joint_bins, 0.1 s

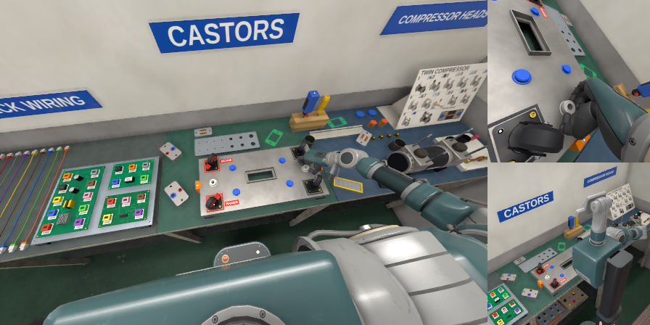R joints -10 69 -19 95 92 -31 -43, 425 -356 45, 1 2 -100, 82 58 2, 14, tips 17 26 106, 17 66 108, 6 43 68, -10 41 61, -22 40 55. Torso joints 794. Base. Head -10 60. Camera 127 -8 718, 49 -9 -87, -17 -98 0

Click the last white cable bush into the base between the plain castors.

128 128 128 128 128 128 128 41 128 127 128 128 128 128 128 128 128 128 128 128 128 128 128 128 128 128 128 128 128
